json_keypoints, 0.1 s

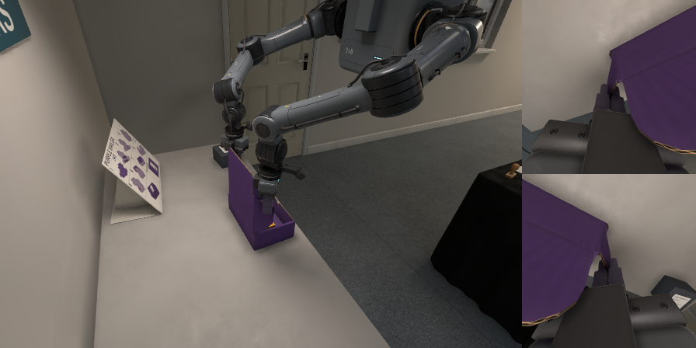R 503 -142 193, 3 0 -100, 60 -80 2, 6. L 504 147 194, 3 1 -100, -60 -80 -3, 6. Base. Camera 818 737 760, -37 -75 -55, -90 43 2
{"right": {"points": [499.1, -141.4, 313.3, 494.9, -131.4, 193.0, 510.7, -152.3, 193.6]}, "left": {"points": [499.8, 145.8, 314.0, 495.9, 136.3, 193.8, 511.7, 157.2, 194.4]}, "base": [0.0, 0.0, 0.000]}

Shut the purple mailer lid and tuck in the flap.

{"right": {"points": [494.2, -130.6, 312.8, 493.7, -121.6, 192.7, 501.6, -140.0, 193.0]}, "left": {"points": [494.7, 134.7, 313.1, 494.3, 125.9, 193.0, 502.4, 144.2, 193.3]}, "base": [0.0, 0.1, 0.000]}
